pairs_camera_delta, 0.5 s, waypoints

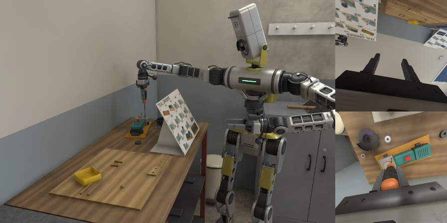R -152 -93 1729, 3 96 27, -23 27 -94, 29. L 271 53 1163, -99 -4 16, -16 27 -95, 60. Base. Camera 584, -1 -96 -27

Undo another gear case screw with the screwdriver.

R: position x=-1 y=-12 z=-3 rotation rx=+0.1 ry=+16.3 rz=+4.5 grip=-29 | L: position x=-1 y=+0 z=+0 rotation rx=+0.0 ry=+0.1 rz=-0.2 | base forward=+0 left=+0 turn_left=+0.0
